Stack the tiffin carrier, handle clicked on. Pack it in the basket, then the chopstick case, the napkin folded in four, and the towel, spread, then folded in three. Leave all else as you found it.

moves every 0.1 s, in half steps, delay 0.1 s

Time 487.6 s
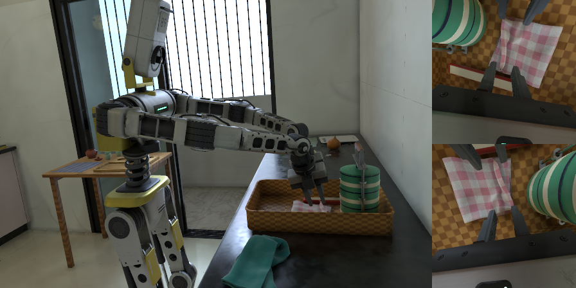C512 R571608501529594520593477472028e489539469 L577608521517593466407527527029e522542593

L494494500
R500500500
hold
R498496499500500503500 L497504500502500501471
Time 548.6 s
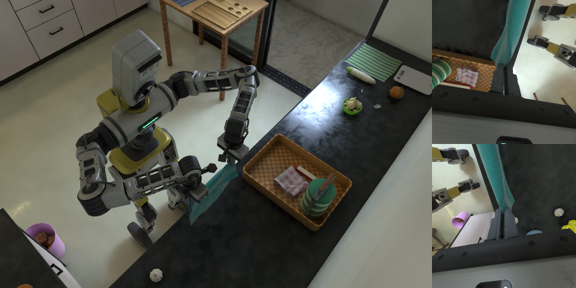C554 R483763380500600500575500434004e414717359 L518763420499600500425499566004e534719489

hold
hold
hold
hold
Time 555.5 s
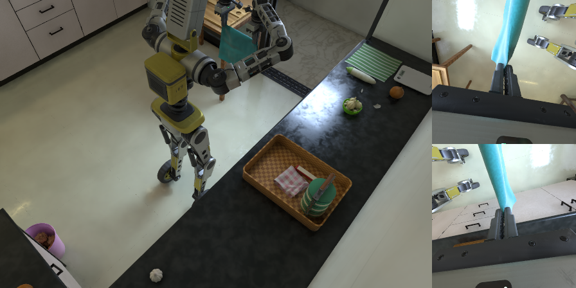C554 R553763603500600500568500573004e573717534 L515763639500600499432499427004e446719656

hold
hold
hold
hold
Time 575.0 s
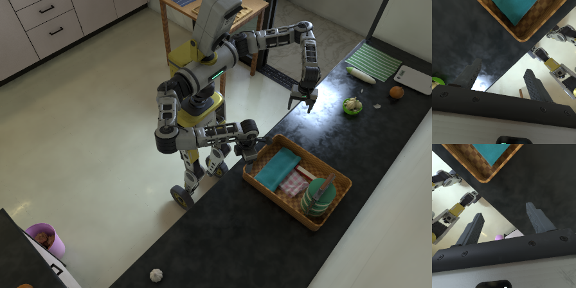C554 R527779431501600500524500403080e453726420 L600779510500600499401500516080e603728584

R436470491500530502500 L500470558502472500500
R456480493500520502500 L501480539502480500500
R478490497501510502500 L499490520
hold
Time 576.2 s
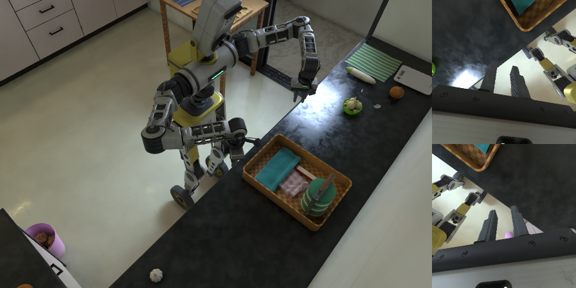C554 R527780430499600500525500403026e458727420 L601780510499600500401499517026e604729579

R605556507500446498500e605514509 L509560403498554500500e502514406
R608558506499446498500 L509562403498552500500
R606562505499448498500 L511566406498548500500
R597572501499458498500 L513576413498538500500
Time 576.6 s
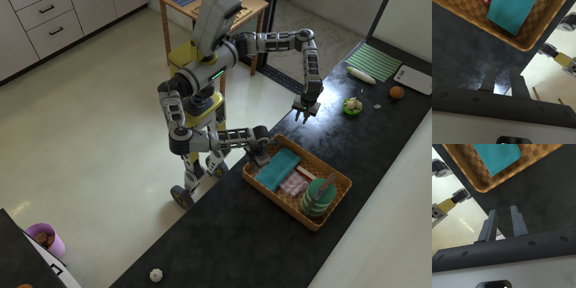C554 R547791431499600500557501418026e475730422 L602791492499600501413499549026e604732564

R588582495500470498500 L517584424498526500500
R573590489500484500500 L518588436499514498500
R559590488498494500500e561550536 L519586449e478544439
R542574490e544540529 L515568463e487518470
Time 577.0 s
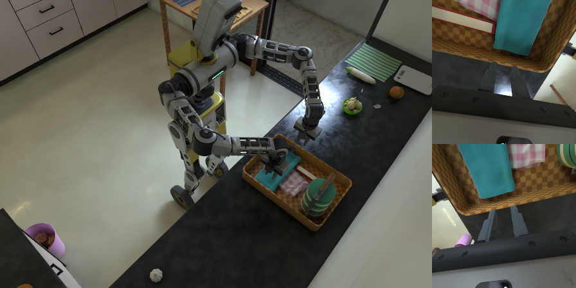C554 R566808431499600501574501433026e495742429 L606809475499600501425498566026e601743546

R527552490e530530522 L511546474e483526469
R514526493 L508522485
R505508497
hold
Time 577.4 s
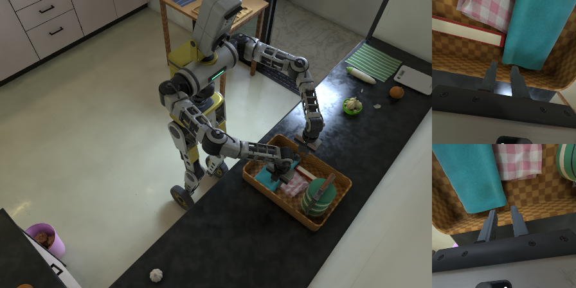C554 R572820429499600500575500434026e502748434 L608820469499600501425499566026e597748538

R500500500 L500500500
L500500500
R500504500 L500504500
R500522500 L500522500
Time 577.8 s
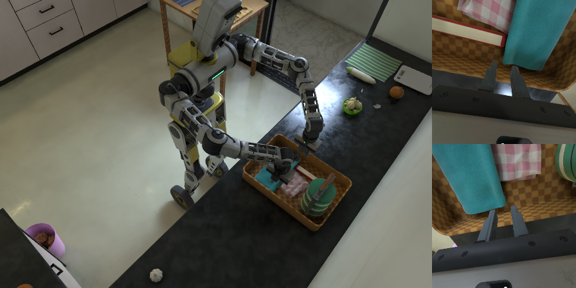C554 R572820429500600500575500434026e502749434 L608820469500600500425500566026e597749538

R500542498 L502540499
R503550497 L503550497
R501550496 L502550499498500500500
R500542498 L500544500
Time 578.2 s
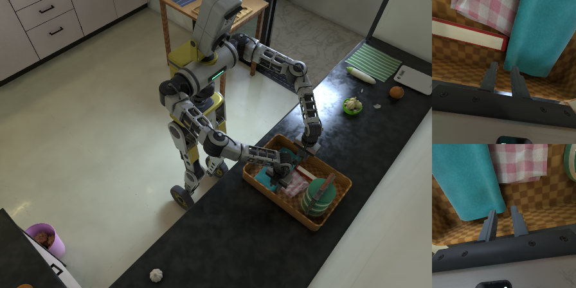C554 R572829428500600500575500433026e503753435 L608829469500600501425499566026e596753537

R500534500 L500534500
R500530500 L500530498
R500528500 L500526498
R500516500 L500516500
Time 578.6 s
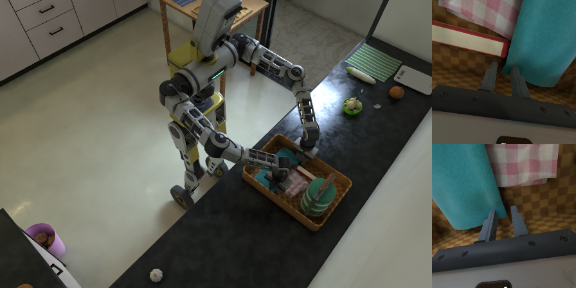C554 R572837428500600500575500433026e504758437 L608837469500600500425500566026e594758536

hold
R500502500
hold
R500502500500500500474 L500504500500500500474
hold
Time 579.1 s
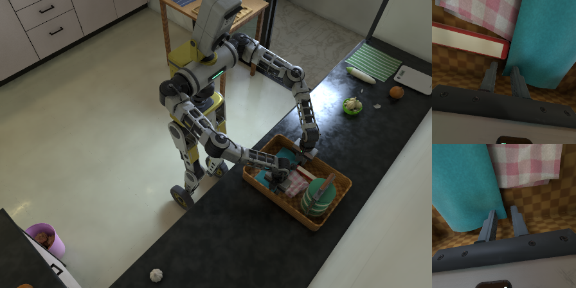C554 R572838429500600500575500434014e505759438 L609838469500600500425500566023e594759535

hold
hold
hold
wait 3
R498486501 L497484503
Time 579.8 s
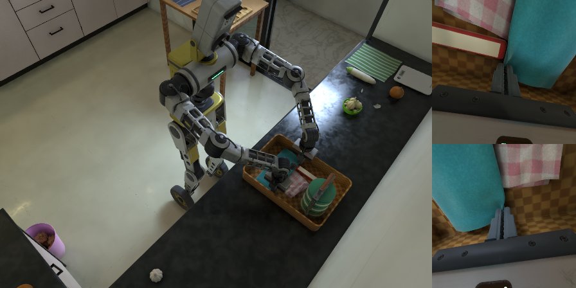C554 R572837429500600500575500434003e505759438 L608838469500600500425500566004e594759535

R492466506 L492464506e514470512
R487450511e479458476 L487448511
R481442518 L481442518
R473440524 L473442526
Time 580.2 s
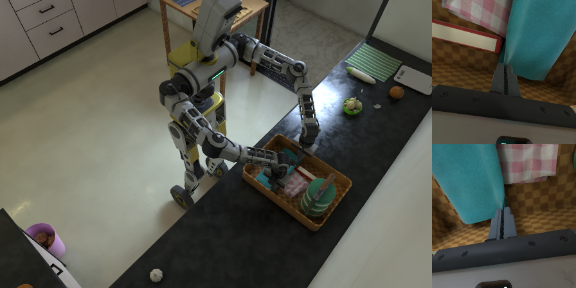C554 R570829430500600499575499434003e502754434 L606829470500600499425501566003e597754538

R463442532 L463444532
R456448537 L458448537
R455456540 L455454540
R455466542 L453466542
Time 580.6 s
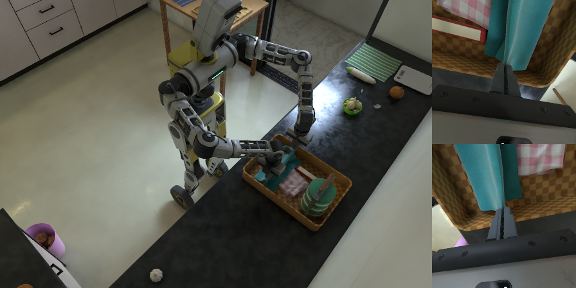C554 R562817438500600499575499434003e494745428 L598817478501600499425501566003e601746547

R455476540e469474484 L453476542e508478533
R456484539 L457484539e507482529
R463488534 L463490534e505486522
R479494520 L477494519e503496513
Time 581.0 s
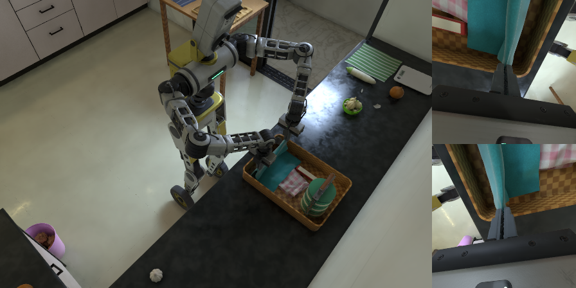C554 R553812446500600499575499434003e487740424 L589812487500600499425501566003e604741555

R492500506 Le501500504
hold
hold
L500500500
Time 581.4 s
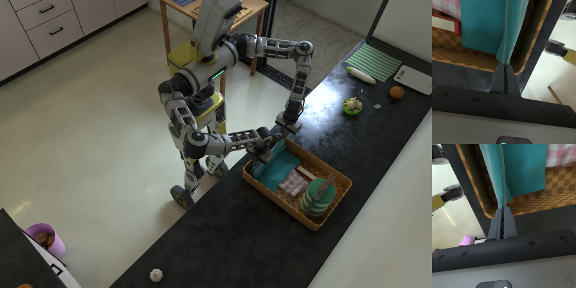C554 R551812448500600500575500434003e485739424 L587812488500600500425500566003e604741557

hold
hold
hold
hold
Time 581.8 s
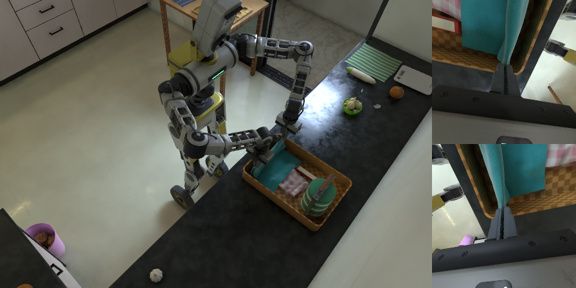C554 R551812448500600500575500434003e485739424 L587812488500600500425500566003e604741556

hold
hold
hold
hold
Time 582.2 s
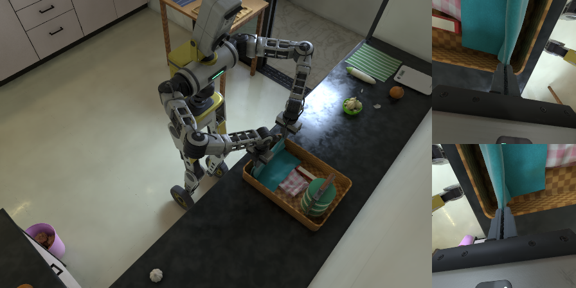C554 R551812448500600500575500434003e485739424 L587812488500600500425500566003e604741556

hold
hold
hold
hold
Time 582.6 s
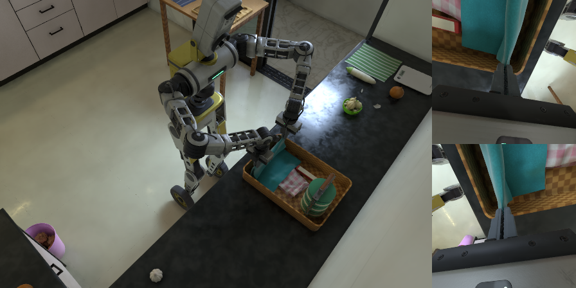C554 R551812448500600500575500434003e485739424 L587812488500600500425500566003e604741556

hold
hold
hold
hold
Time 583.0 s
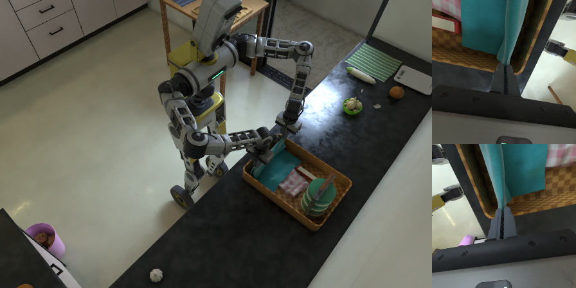C554 R551812448500600500575500434003e485739424 L587812488500600500425500566003e604741556

hold
hold
hold
hold
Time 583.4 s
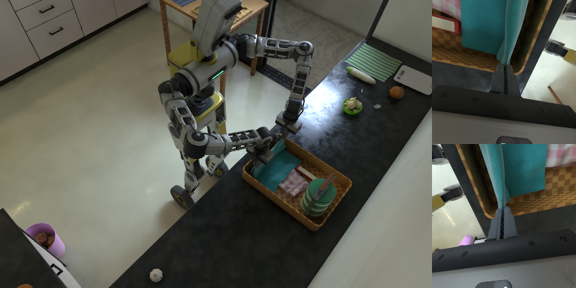C554 R551812448500600500575500434003e485739424 L587812488500600500425500566003e604741556

hold
hold
hold
hold
hold
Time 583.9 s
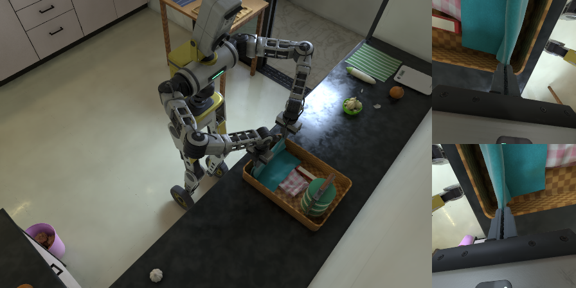C554 R551812448500600500575500434003e485739424 L587812488500600500425500566003e604741556

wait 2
R486502513 L485504513
R471506528 L469506527
R463510534 L462510536502500500500
R463512534502500500500 L462512536
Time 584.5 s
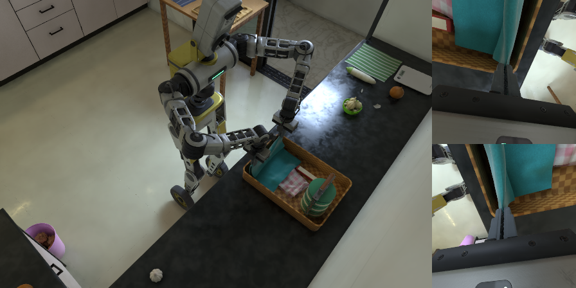C554 R547813452500600500575500434003e483739423 L583813492500600499425501566003e604741558

R463516532 L463516532
R466518531 L466518529
R471520526 L471520526
R476520521 L476520523
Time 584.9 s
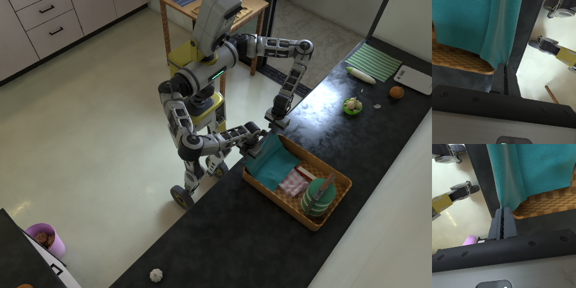C554 R538817459500600500575500433003e480741422 L574817499500600500425500566003e605743562

R479520520e498504500 L479520520e501504502
R482520516e500502500 L482520516
R489512510 L488512507
L495504503
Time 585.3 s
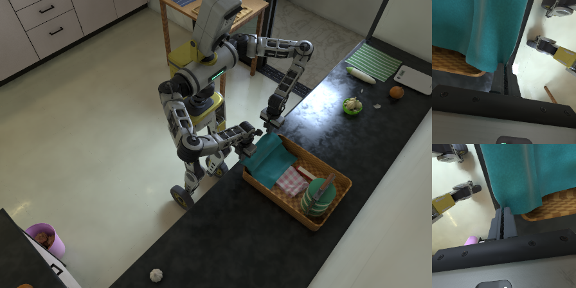C554 R535821462500600500575500433003e480742422 L571821503500600500425500566003e605744562

hold
hold
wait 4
R500500500500500500527 L500500500500500500527
hold
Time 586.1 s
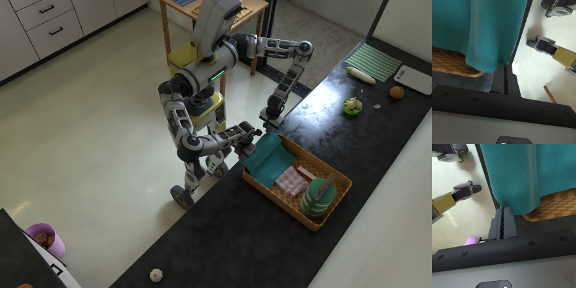C554 R535821463500600500575500433003e480742422 L570821503500600500425500566013e605744562

hold
hold
hold
R502486499 L502484499
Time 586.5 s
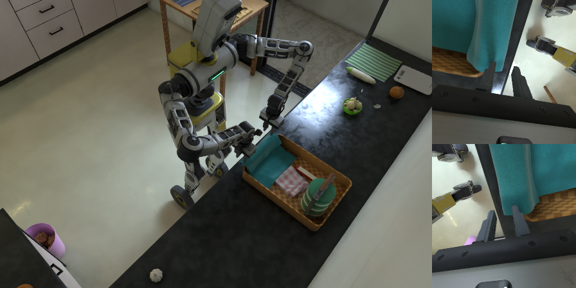C554 R535821463500600500575500433030e480742422 L570821503500600500425500566030e605744562

R505466495 L505466495
R518462484 L519464482
R537476468 L537476468
R557488450 L556488450e498492483
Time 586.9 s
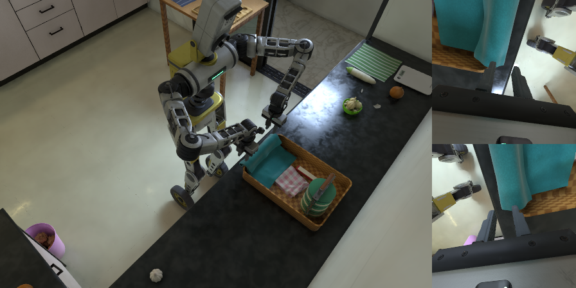C554 R539814459500600500575500433030e480740422 L575814499500600500425500566030e605742562

R573498438 L571498437e495498470
R578510433498500500500 L576512434e493506463
R580524433 L576524434
R577532437 L571534439
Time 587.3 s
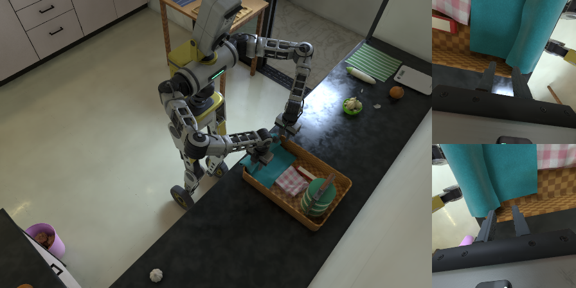C554 R556816445500600500575500433030e489742425 L591816485499600501425499566030e603743553

R567540444 L562540447
R552538457 L549538459
R539530468 L536528470
R523516483 L521516482
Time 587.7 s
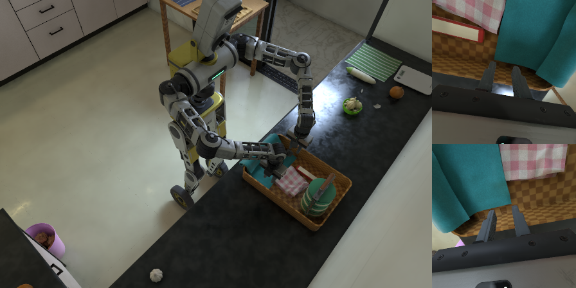C554 R567823436499600500575501433030e496748430 L601823476499600501425499566030e601748546

R510506494 L508506494
hold
hold
R496522501503500503500 L502522499503500505500
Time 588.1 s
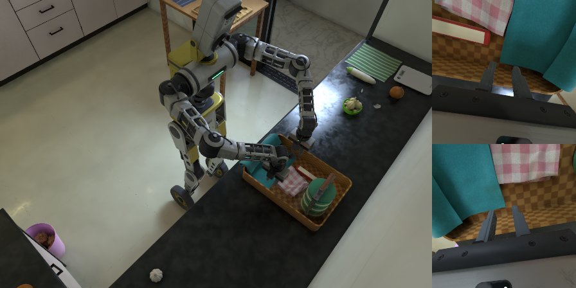C554 R569824434500600500575500434030e499750432 L603824475500600500425500567030e600750544

R494542501506500508500e509520513 L505540495506500508500
R496546501506500508500 L505544495506500508500
R498538501505500505500 L503538497503500505500
R496534501 L500534498501500502500
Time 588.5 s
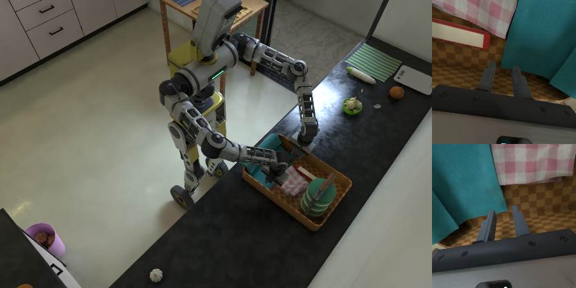C554 R568833434495600504574507434030e502755435 L603833474494600504425493566030e597756539

R498530501502500500500 L502530499
R500528500 L500528498
R500526500 L500526498
R500516500 L500516500
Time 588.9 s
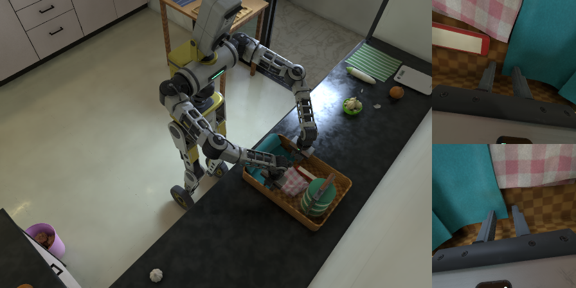C554 R567839435495600505574508434030e502758436 L604839473494600505426493566030e595759538

hold
hold
hold
R500504500500500500470 L500504500502500500469
hold
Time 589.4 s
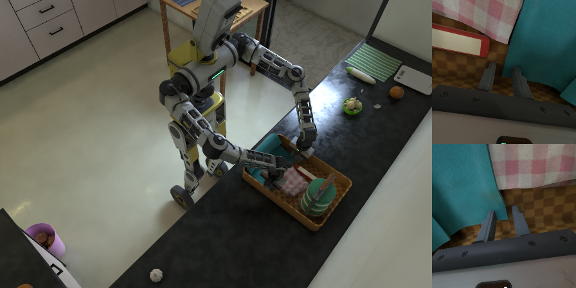C554 R567840435495600505574507434030e503760436 L604840473494600504426493566031e595760538

hold
hold
hold
hold
